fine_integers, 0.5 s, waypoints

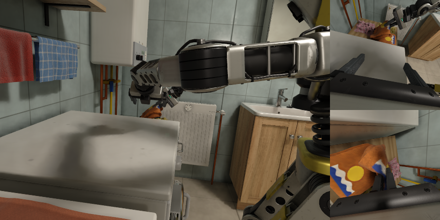R 707 -172 882, 68 28 -68, 63 26 73, 9. L 571 112 967, 32 -75 -58, -92 -39 0, 110. Base. Camera 140 801 1120, 45 -87 -22, -88 -48 8
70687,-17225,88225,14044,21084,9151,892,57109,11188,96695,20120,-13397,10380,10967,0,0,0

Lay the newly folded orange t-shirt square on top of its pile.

67260,-18750,84505,13764,20892,9471,435,57103,11191,96717,20122,-13399,10381,10967,0,0,2
